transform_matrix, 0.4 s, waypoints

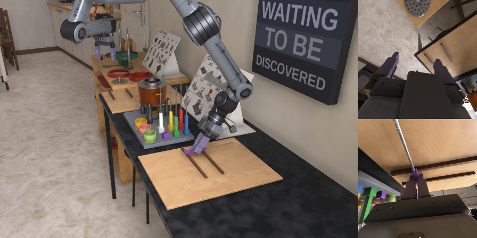R 79 -488 30, -53 11 -84, -20 -98 0, 10. L 100 430 196, 0 0 -100, 50 -87 0, 94. Base. Camera -572 -1331 633, 51 76 -41, 83 -56 1
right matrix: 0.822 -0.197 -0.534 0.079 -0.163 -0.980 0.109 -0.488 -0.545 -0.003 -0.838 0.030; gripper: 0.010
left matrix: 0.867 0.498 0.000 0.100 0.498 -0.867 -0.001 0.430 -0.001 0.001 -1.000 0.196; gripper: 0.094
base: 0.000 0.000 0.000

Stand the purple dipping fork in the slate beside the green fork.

right matrix: 0.925 -0.210 -0.316 0.075 -0.196 -0.978 0.075 -0.473 -0.324 -0.007 -0.946 0.067; gripper: 0.006
